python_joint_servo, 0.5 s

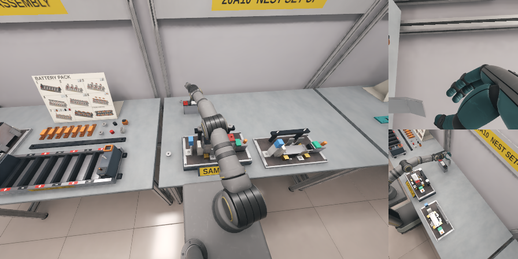R joints -11 71 -7 39 -18 1 -18, 805 91 126, 64 -35 -69, 71 62 34, 30, tips 13 18 104, 18 61 105, 4 61 105. Torso joints 576. Base. Head -6 53. Camera 15 152 690, 60 -6 -80, -10 -100 0
arm.servo_j([-0.191, 1.236, -0.126, 0.685, -0.306, 0.009, -0.313])
arm.gripper.move(0.030)
arm.move_thumb(0.013, 0.018, 0.104)
arm.move_index(0.018, 0.061, 0.105)
arm.move_middle(0.004, 0.061, 0.105)
torso.move(0.576)
base.move(0.000, 0.000, 0.000)
head.move(-0.099, 0.920)

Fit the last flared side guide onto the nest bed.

arm.servo_j([-0.192, 1.294, -0.143, 0.637, -0.297, -0.001, -0.303])
arm.gripper.move(0.031)
